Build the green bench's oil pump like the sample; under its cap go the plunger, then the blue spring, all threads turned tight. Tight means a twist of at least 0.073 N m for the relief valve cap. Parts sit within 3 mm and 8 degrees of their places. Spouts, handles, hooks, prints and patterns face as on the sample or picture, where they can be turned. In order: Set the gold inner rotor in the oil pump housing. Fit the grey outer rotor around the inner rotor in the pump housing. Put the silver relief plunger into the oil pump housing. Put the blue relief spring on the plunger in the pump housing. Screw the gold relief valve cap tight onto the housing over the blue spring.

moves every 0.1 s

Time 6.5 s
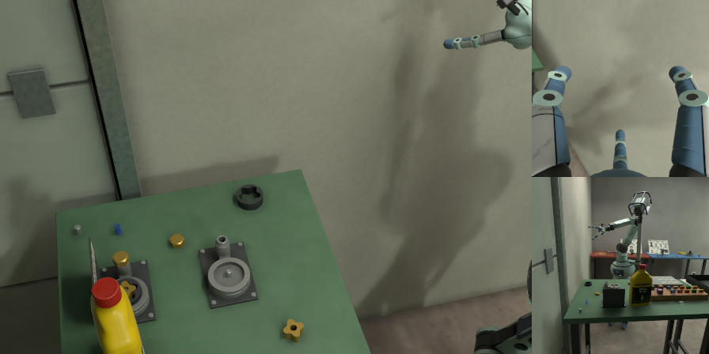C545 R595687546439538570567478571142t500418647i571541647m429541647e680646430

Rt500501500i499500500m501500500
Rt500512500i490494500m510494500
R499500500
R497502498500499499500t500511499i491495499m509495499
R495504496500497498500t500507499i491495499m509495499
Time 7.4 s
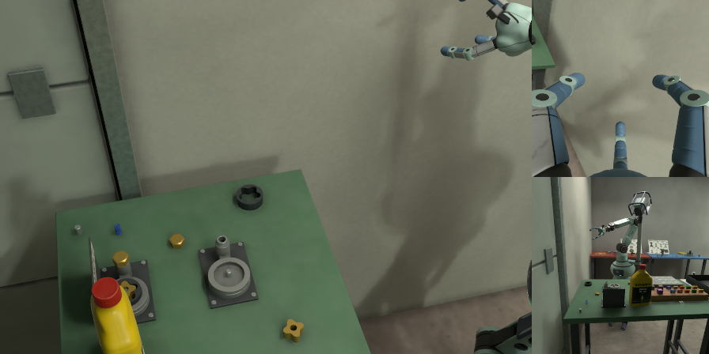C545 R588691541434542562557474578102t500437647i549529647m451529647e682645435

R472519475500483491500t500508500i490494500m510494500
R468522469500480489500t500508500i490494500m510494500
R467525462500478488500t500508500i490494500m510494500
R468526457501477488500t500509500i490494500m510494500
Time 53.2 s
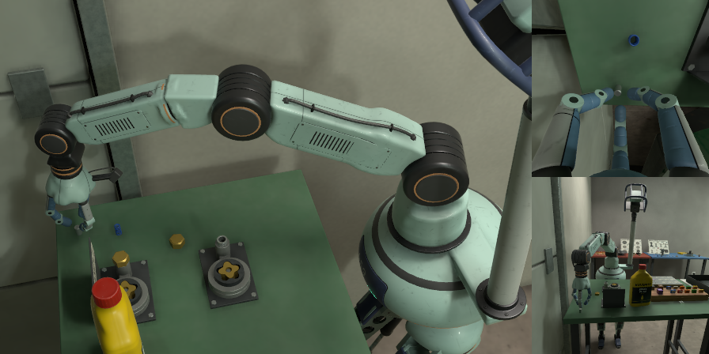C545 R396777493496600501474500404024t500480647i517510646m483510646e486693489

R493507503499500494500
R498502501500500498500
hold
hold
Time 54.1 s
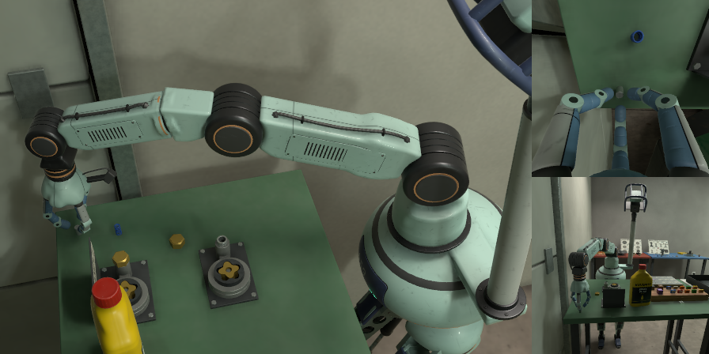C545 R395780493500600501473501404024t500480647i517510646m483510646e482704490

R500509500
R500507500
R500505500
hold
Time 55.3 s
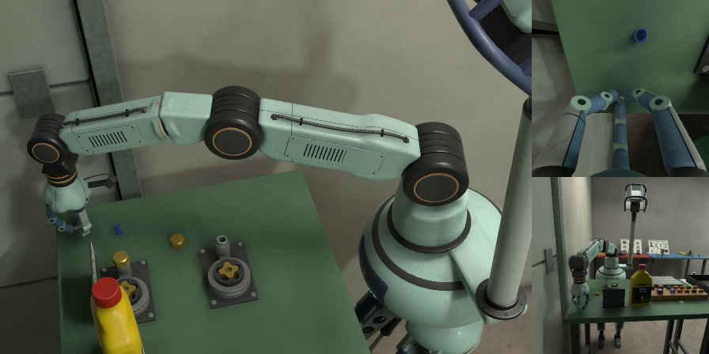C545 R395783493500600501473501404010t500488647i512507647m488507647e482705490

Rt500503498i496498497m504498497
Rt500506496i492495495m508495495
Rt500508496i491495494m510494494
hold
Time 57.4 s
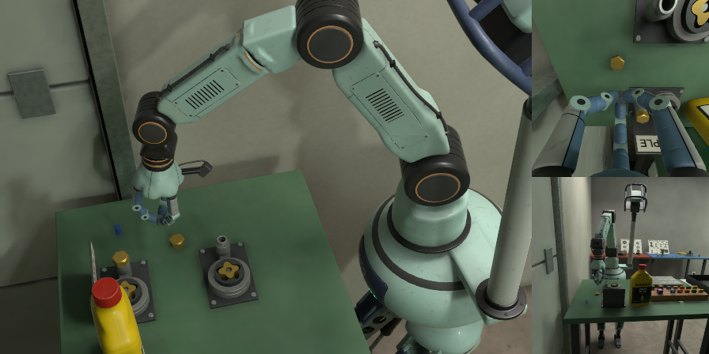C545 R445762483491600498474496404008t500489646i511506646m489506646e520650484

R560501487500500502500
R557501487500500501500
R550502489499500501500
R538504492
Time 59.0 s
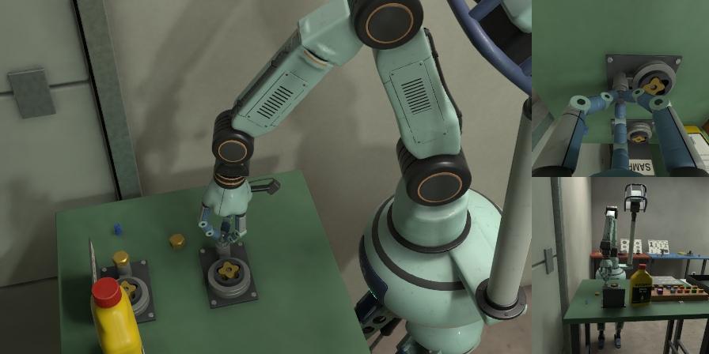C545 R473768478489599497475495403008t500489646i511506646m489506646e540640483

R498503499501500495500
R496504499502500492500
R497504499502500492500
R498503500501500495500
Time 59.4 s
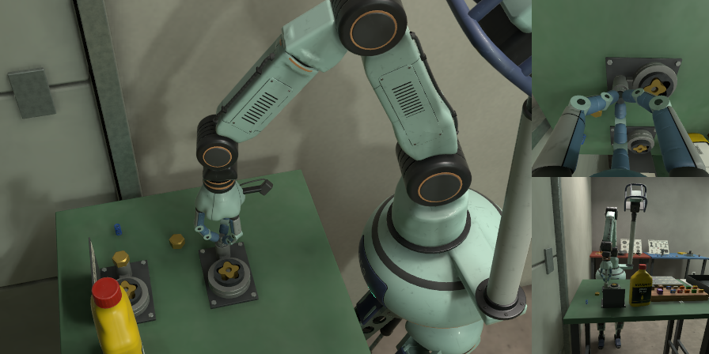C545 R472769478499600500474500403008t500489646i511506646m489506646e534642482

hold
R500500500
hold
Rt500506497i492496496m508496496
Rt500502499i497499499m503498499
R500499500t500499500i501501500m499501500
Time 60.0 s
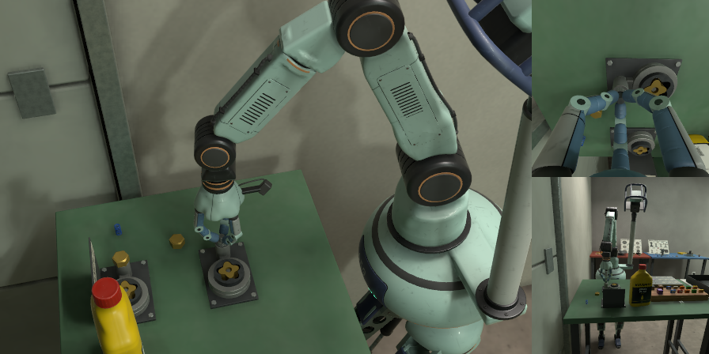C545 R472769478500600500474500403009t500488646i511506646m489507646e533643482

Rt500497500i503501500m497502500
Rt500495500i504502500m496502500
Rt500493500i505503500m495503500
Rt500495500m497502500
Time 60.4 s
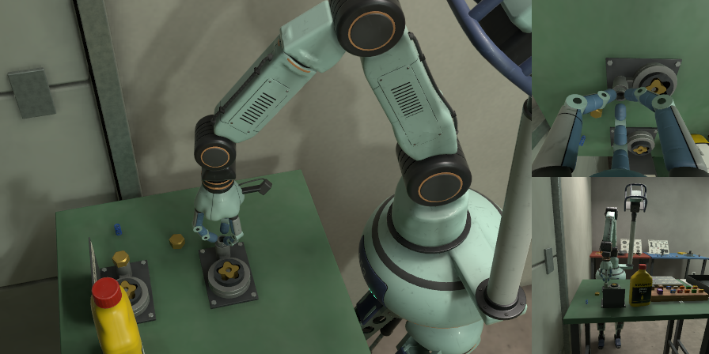C545 R472769478500600500474500403018t500483646i515508646m485509646e533643482

Rm498501500
R500499500
R499495500
R498489501500500503500
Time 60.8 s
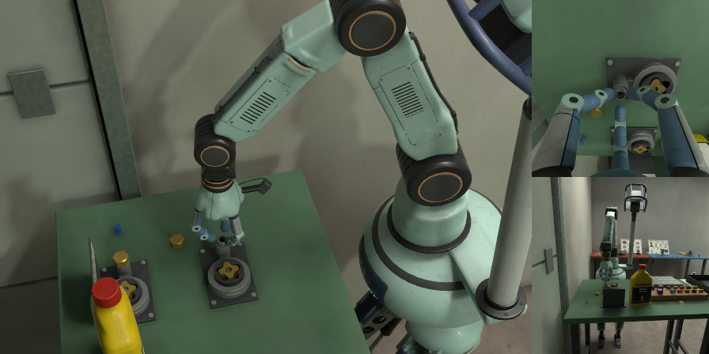C545 R472768478499600500474500403023t500481646i517510647m483510646e534643482

R490480504500499515500
R480475507500497525500
R465481512501495527500
R450492516503493524500
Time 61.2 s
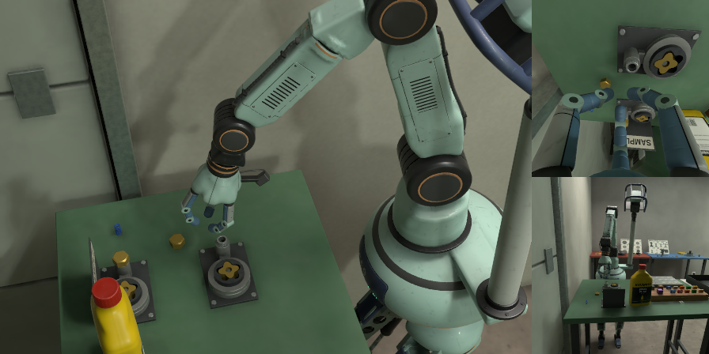C545 R462759480470595499480492402023t500481646i517510647m483510646e544639483

R439502519504493514500
R436510520505493505500
R435521520505493499500
R438530519505493494500
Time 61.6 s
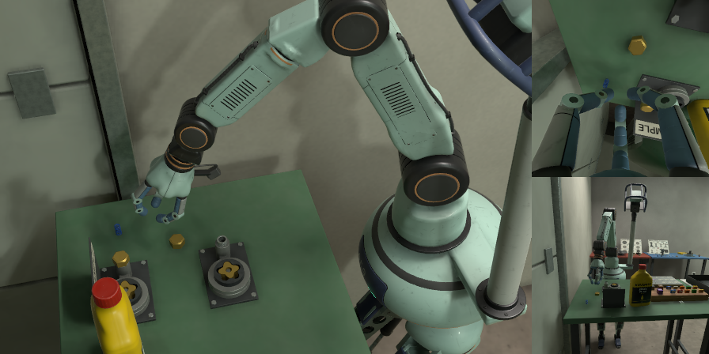C545 R435763488459591500492497400023t500481646i517510647m483510646e526647485

R447531516503494484500
R458528512500495475500
R471521509499497475500
R485513505499498481500
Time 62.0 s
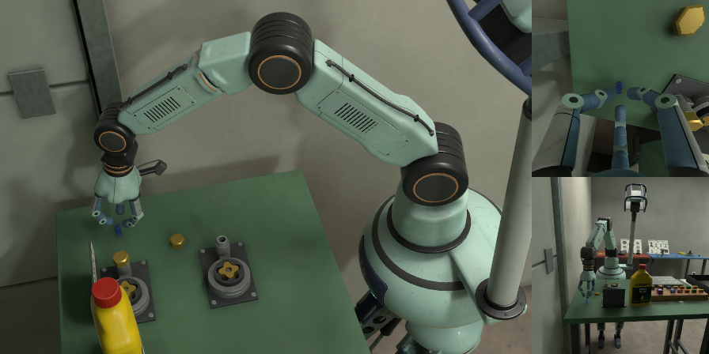C545 R417776493490599501499500400023t500481646i517510647m483510646e500669488

R495506501500499489500
R499502500
R500500500500500499500
R500500500
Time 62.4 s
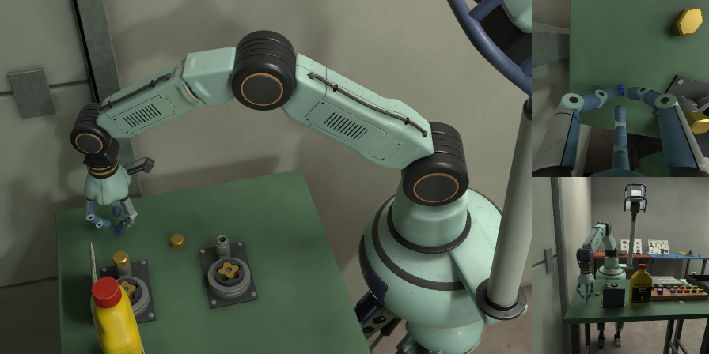C545 R416777494500600501500501400023t500481646i517510647m483510646e495675489

hold
hold
R500501499
R500504499
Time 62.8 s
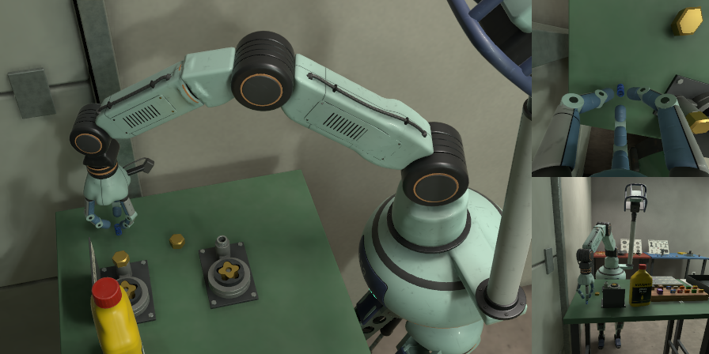C545 R416777494500600501500501400023t500481646i517510647m483510646e495676489

R500507499
R500509500
R500509500
R500507500
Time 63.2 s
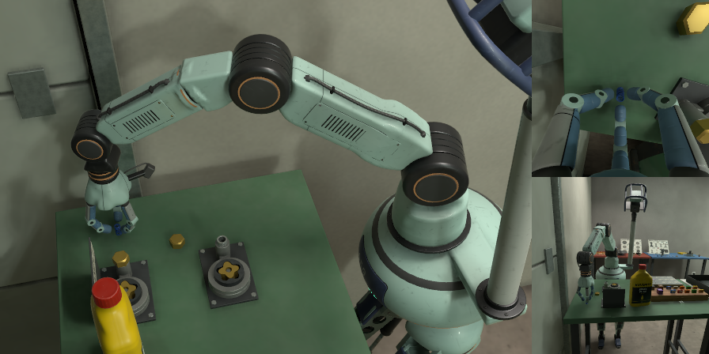C545 R416781494500600501500501400023t500481646i517510647m483510646e494677489

R500504500
hold
hold
Rt500504500i496498500m504498500
hold
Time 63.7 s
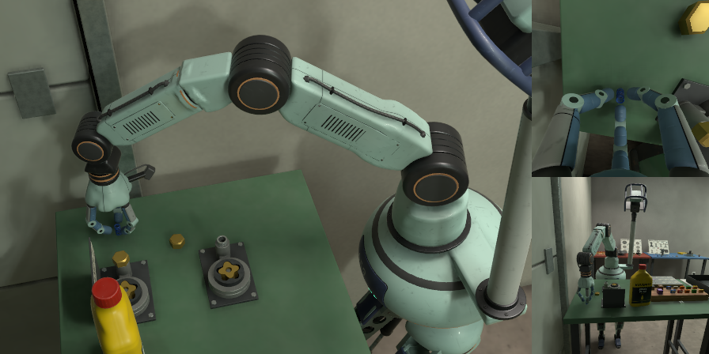C545 R416782494500600501500501400022t500481646i517510647m484509647e493678489

Rt500504500i496498500m504498500
Rt500504500i496498500m504497500
Rt500504500i496498500m504497500
Rt500504500i496497500m504497500
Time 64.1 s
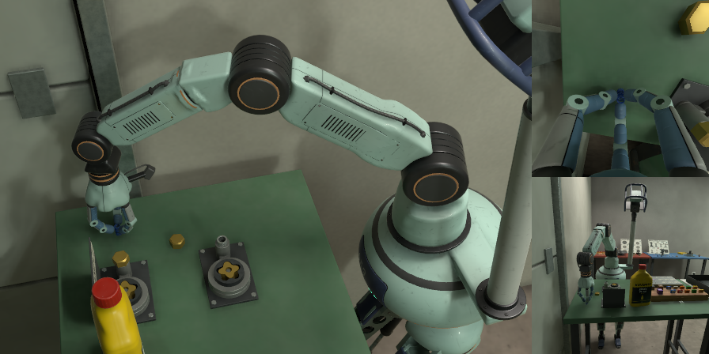C545 R416782494500600501500501400011t500487646i512507647m488507647e493678489

Rt500502500i495497500m502499500
Rt500502499i496498498m504498498
Rt500505497i492496495m508496495
Rt500508495i489494492m512493492
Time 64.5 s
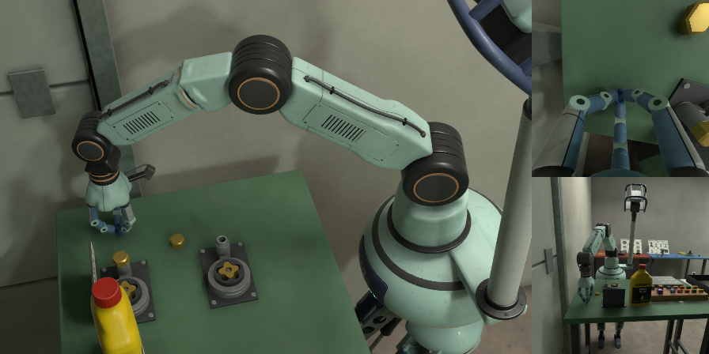C545 R416782494500600501500501400009t500487646i511506647m489506647e493678489

Rm511494493
Ri490494494m510494494
hold
hold
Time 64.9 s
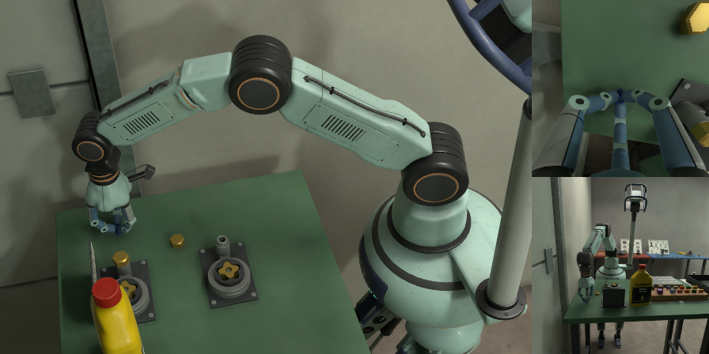C545 R416782494500600501500501400008t500488646i511505646m490505646e493678489

R501496499i490495495
R504489499
R514476496500498501500
R526464492499496502500
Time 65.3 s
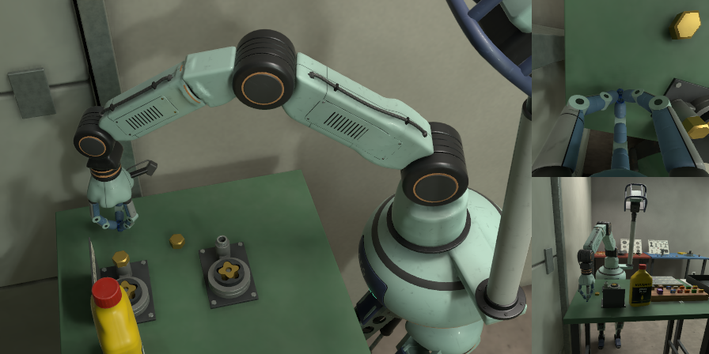C545 R419776493499600501501501400008t500488646i511506646m490505646e497672488

R542461488498495502500
R555466484498493502500
R561479482498492502500
R562490482498492502500
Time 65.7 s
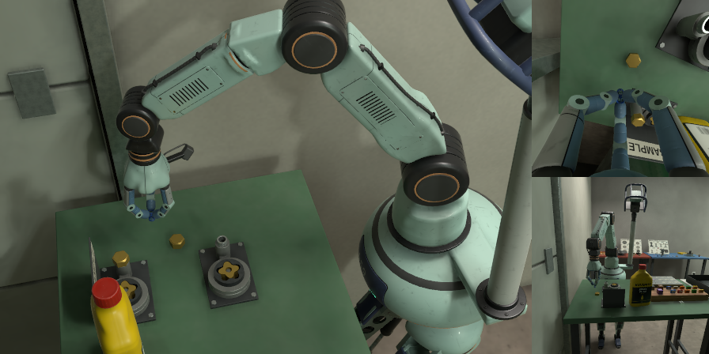C545 R440762487495600497511498401008t500488646i511506646m490505646e517652485

R563497482497492502500
R561500483497492502500
R553502485498493502500
R541504488499494501500
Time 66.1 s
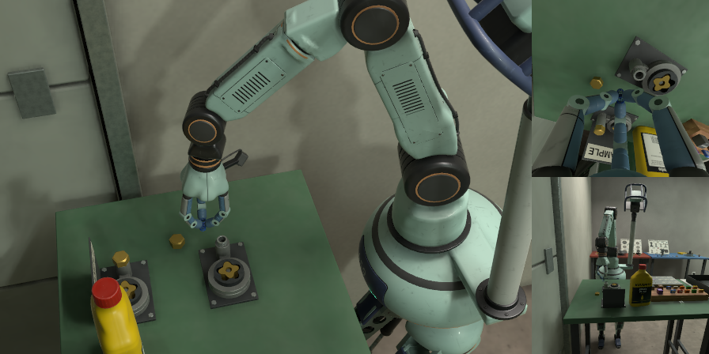C545 R466761480491599493522495403008t500488646i511506646m490505646e538641484

R525507492499496500500
R511508497
hold
R500501500
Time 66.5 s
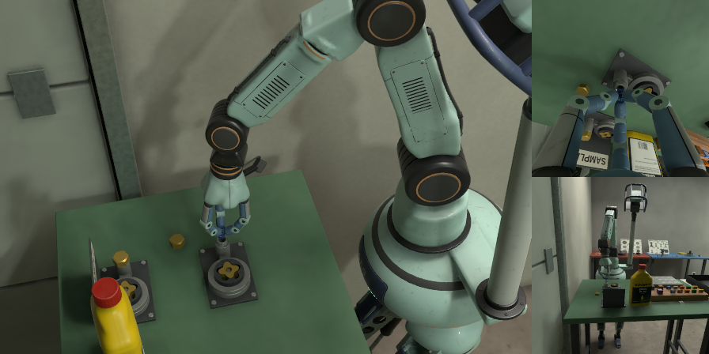C545 R473764478491599492526494404008t500488646i511506646m490505646e541640483

hold
hold
R499502500
R499504500
R500505500
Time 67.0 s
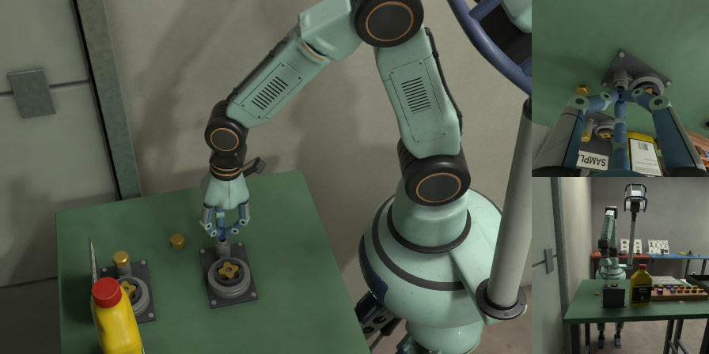C545 R473765478491599492526494404008t500488646i511506646m490505646e540640483

R501505500
R501503501
R501502501
R500503500502500498500
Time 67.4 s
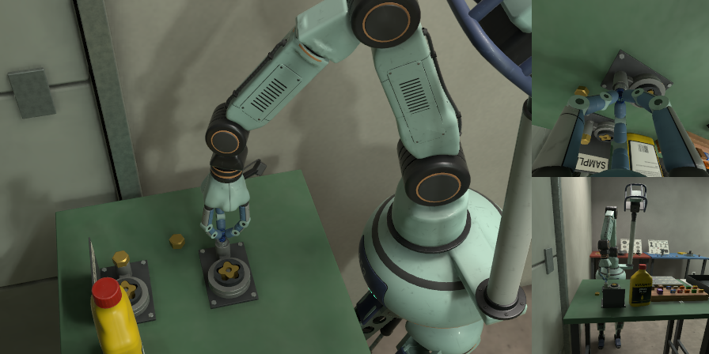C545 R473766478491599492526494404008t500488646i511506646m490505646e539640483

R498504498504500496500
R497506497505500494500
R497508497506500494500t500507497i489495494m509493495
R498506499
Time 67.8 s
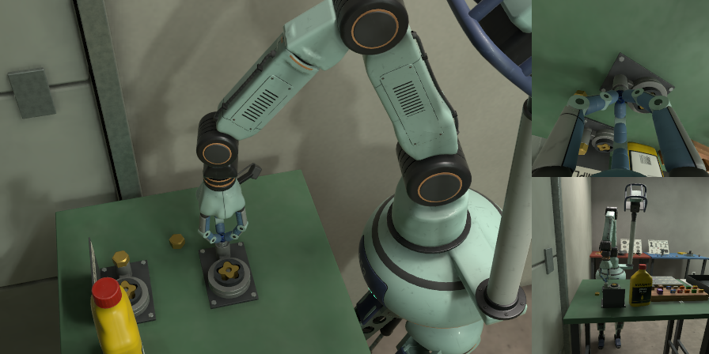C545 R472769477499600500525500403008t500488646i511506646m490505646e534643482

R500502500501500499500
R500500500
hold
Rt500506497i493496496m507496496
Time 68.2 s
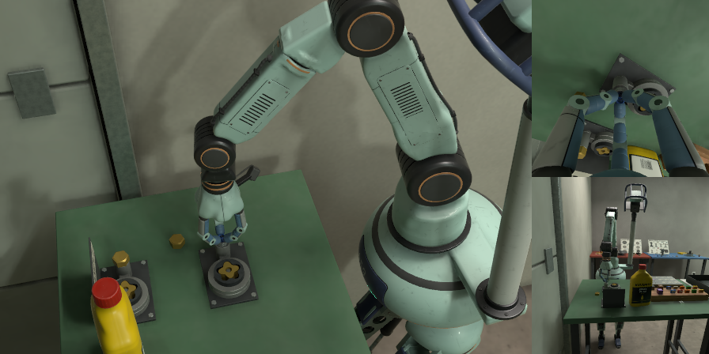C545 R472770477500600501525501403008t500488646i510506646m490505646e533643481

Rt500502499i497499499m503498499
R500499500t500499500i501501500m499501500
Rt500497500i503502500m497502500
Rt500495500i504502500m496502500
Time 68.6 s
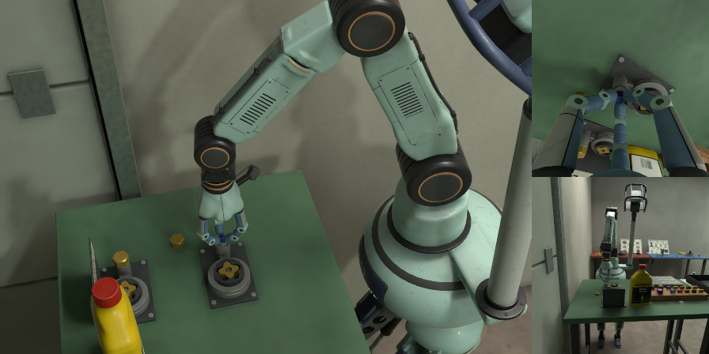C545 R472769477499600500525501403012t500486646i512507646m488506647e533643481

Ri503502500
Ri503502500m496502500
Rm498502500
R500499500t500499500i502501500
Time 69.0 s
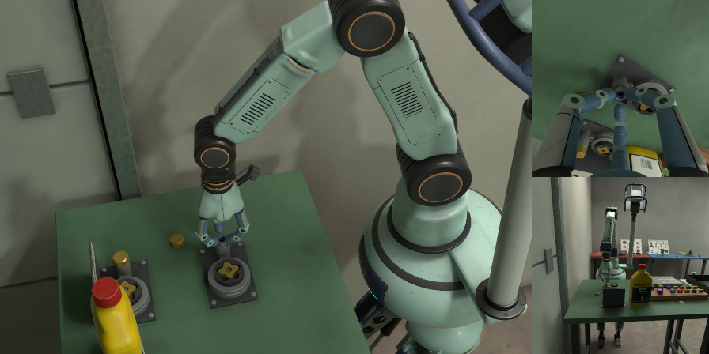C545 R472769477499600500525501403020t500482646i515509646m484508647e533643481

R500495500500499500500
R498490501500497502500t500493501i506503501m495504500
R489491505501488508500t500491501i508505501m492505500
R479496510502477513500t500492500i507504500
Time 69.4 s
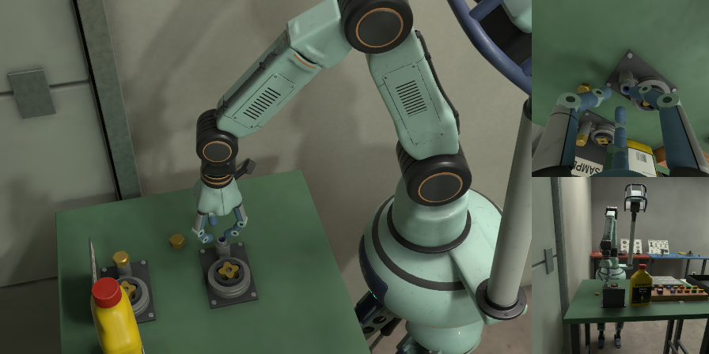C545 R468766479491600500538504408033t500475647i521512647m479512647e536642482

R465508516504463510500
R455521519506454504500
R456528518506457498500
R465528514505466494500
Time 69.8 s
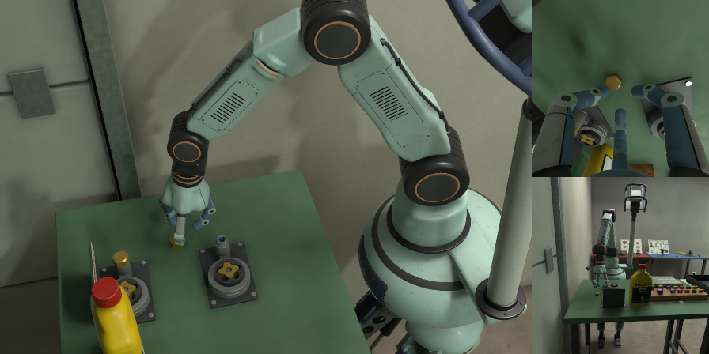C545 R451775486489599500584510447039t500472646i524514646m476514647e523648484

R481520508502480491500
R493511503500493490500
R498504500500498494500
hold
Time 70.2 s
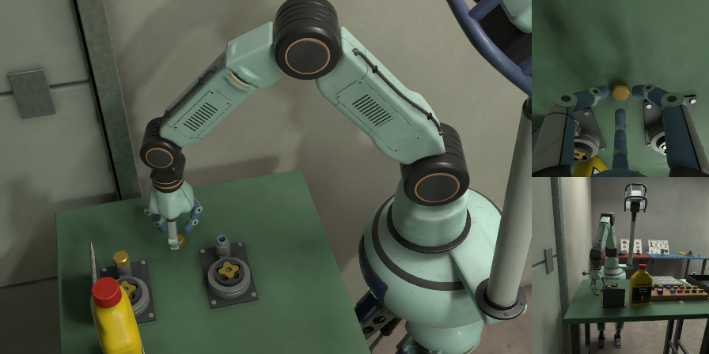C545 R448779487500600500591500458039t500472646i524514646m476514647e512656485

hold
hold
R500503501500501500500
R500506501
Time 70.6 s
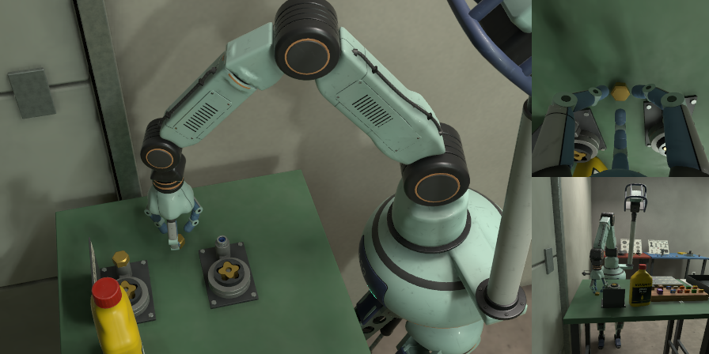C545 R448780487500600500591500458039t500472646i524514646m476514647e512656485

R501508500500501500500
R501510500
R500509500500501500500
R499506500
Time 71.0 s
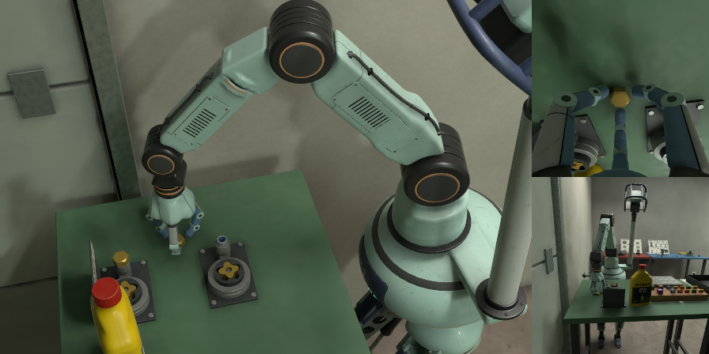C545 R448784487500600500590500456039t500472646i524514646m476514647e510658485

R500503500
hold
hold
R500500500t500504500i496498500m505497500
hold
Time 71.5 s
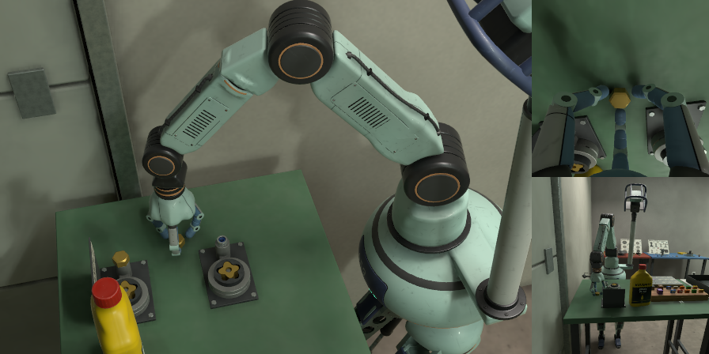C545 R448785487500600500590500456038t500473646i523513646m477513647e509659485

Rt500504500i496498500
Rt500504500i496498500m505497500
Rt500504500i496498500m505497500
Rt500504500i496498500m505497500
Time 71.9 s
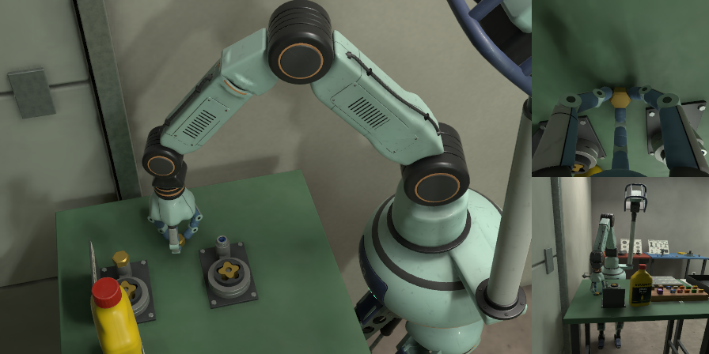C545 R448785487500600500590500456027t500478646i519511647m482510647e509659485

Rt500499500i496497500m501500499
Rt500503499i495497498m506497497
Rt500508497i491495495m511494494
hold
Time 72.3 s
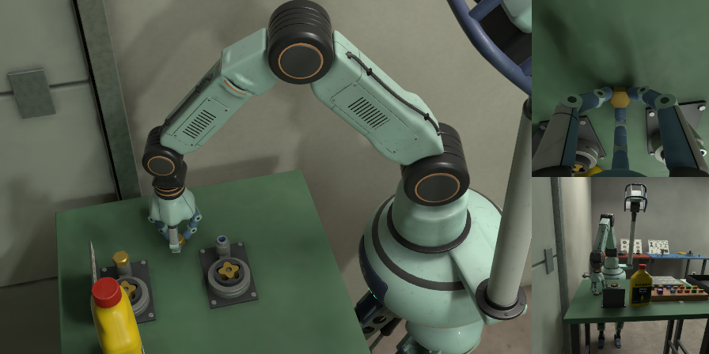C545 R448785487500600500590500456024t500479647i517510646m484510646e509659485

Rm510494495
Rt500507497
hold
hold
R500496500
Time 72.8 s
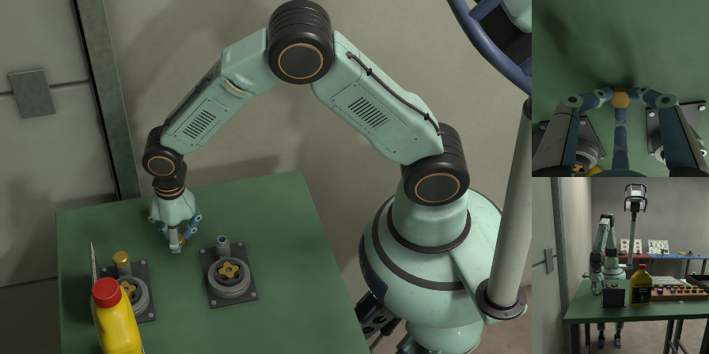C545 R448785487500600500590500456024t500479646i517510646m484510646e509659485

R503490499501499500500
R512478494502496500500
R522467489502493501500
R535462483503490501500
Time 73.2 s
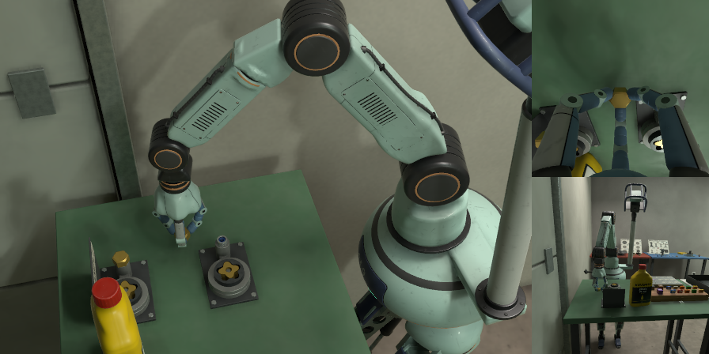C545 R453775485499600502592502462024t500479646i517510646m484510646e518652483

R544466480504487500500t500508497i491495496m510493496
R543479480504487500500t500509496i489494495m511492494
R535493484503489500500t500510495i488493494m512491493
R521502490502493499500i487493494m513491493
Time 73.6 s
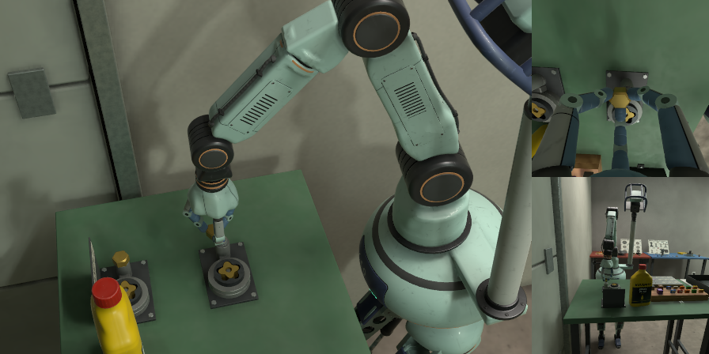C545 R470766477496600508598505479023t500479646i517510646m484509646e536642480

R509506496501497499500t500509496i490494495m511493494
R502505499t500507497i492495496m509494496
hold
hold
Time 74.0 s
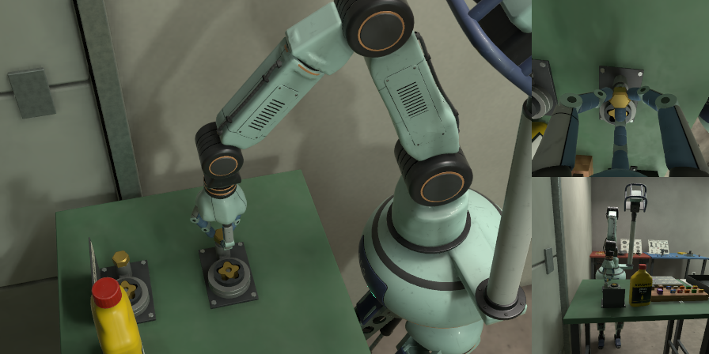C545 R473767476497600509598505482024t500479646i517510646m484509647e536642480

hold
R500501500
R501503500
R501504500
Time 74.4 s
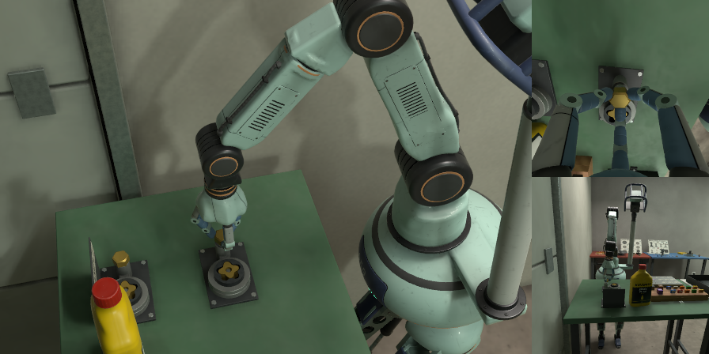C545 R473768476497600509598505482024t500479646i517510646m484509647e536642480

R500505500
R499504502
R499502504
R499502503498500499500
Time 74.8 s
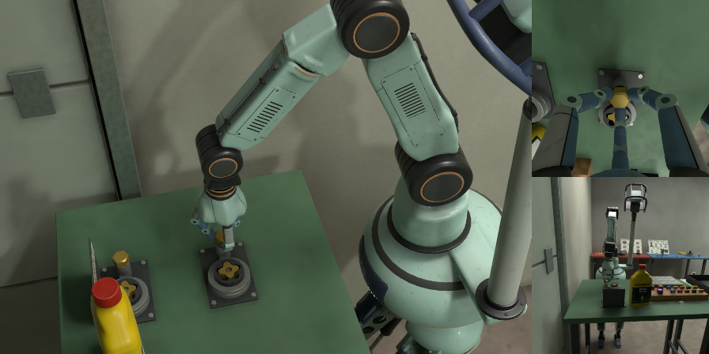C545 R473770477497600508598504482024t500479646i517510646m483509647e534643480

R500502501495500498500
R500502501494500498500
R499502501495500499500
hold
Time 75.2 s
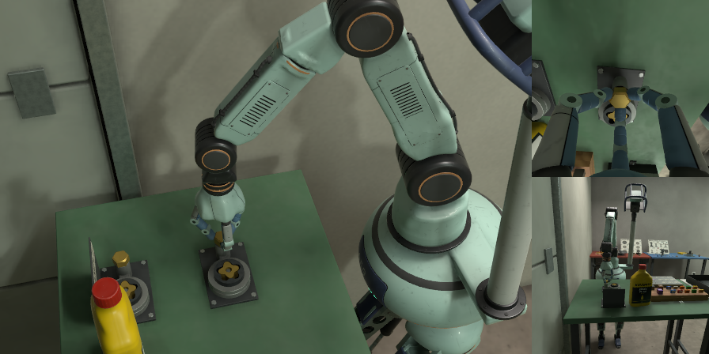C545 R473770477500600501598500482023t500479646i517510646m484509647e533643481

Rt500509497i490495496m510493495
Rt500510496i489494495m511492494
Rt500511496i488493494m513491493
R500501500500502500500
R500501500500514500500
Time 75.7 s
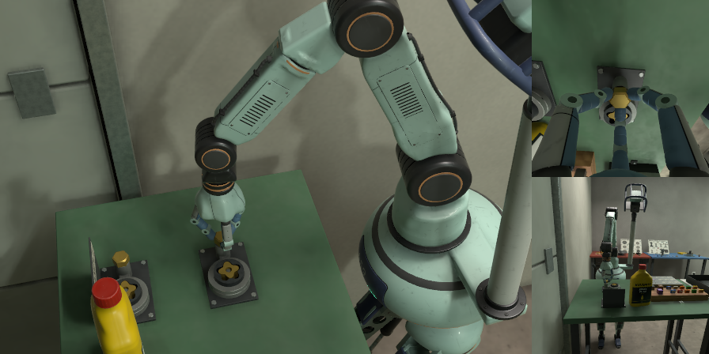C545 R473770477500600500598501478023t500479646i517510646m484509646e533643481

R500501500500528500500
R500501499500540500500
R500501499500549500500
R500501500500554500500
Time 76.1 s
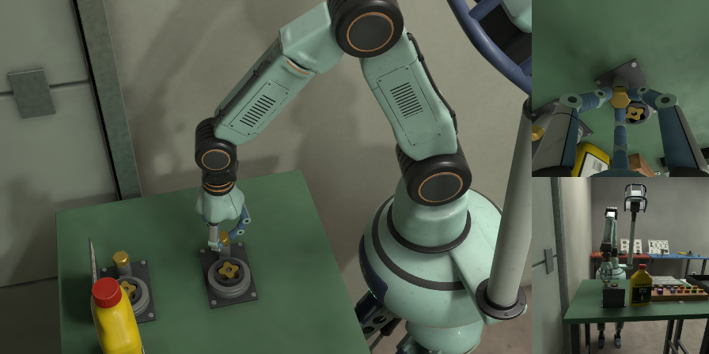C545 R472770477499600501565501424023t500479646i517509646m484509646e533643481

R500501500500555500500
R500501500499555500500
R500501501499555500500
R500501501500555499500
